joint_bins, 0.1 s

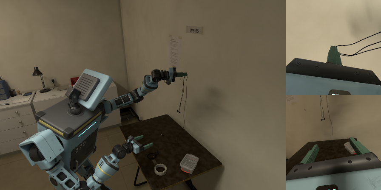R joints 45 -4 -49 108 -162 40 1, 457 195 304, 53 85 -8, 85 -53 0, 100. L joints 111 56 -45 86 -155 66 -85, 649 528 690, 91 42 -3, -25 49 -83, 0. Torso joints 453. Camera 886 -737 1084, -38 84 -39, 92 39 -7

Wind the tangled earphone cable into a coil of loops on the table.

128 127 128 127 128 128 128 232 118 129 134 121 128 125 149 1 128
